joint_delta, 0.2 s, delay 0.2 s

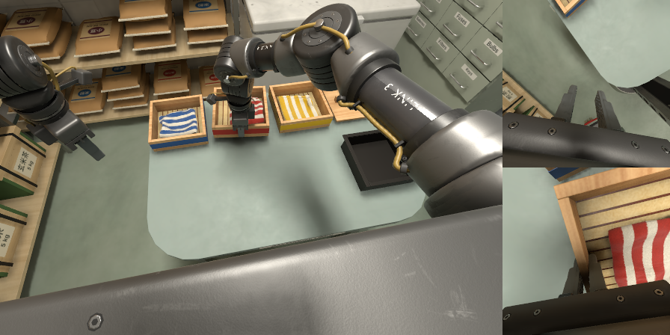R joints 86 -4 -125 53 -59 16 71, 609 -68 57, 0 0 -100, 99 -14 0, 10. L joints 115 41 -117 121 -71 11 118, 460 281 260, 0 -1 -100, -76 -64 0, 31. Torso joints 807. Camera 116 -12 686, 48 -9 -87, -18 -98 0

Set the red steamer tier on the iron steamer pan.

R516517517542497477516490 L500501500501500500500500
